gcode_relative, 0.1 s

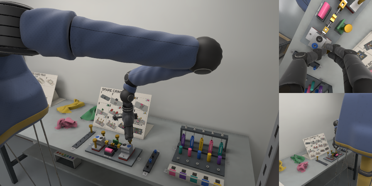R 486 -346 904, -1 0 -100, 85 53 0, 0, tips 0 -7 172, 15 8 175, -15 18 178. Base. Camera -277 -783 1543, 83 40 -38, 42 -91 -3

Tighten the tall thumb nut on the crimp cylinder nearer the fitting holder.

G91 G1 X0.1 Y0.4 Z-0.2 A0.1 B0.0 C-10.6 S0.0
M100 (thumb) 0.0 1.0 -0.5
M100 (index) 0.0 -1.1 -0.9
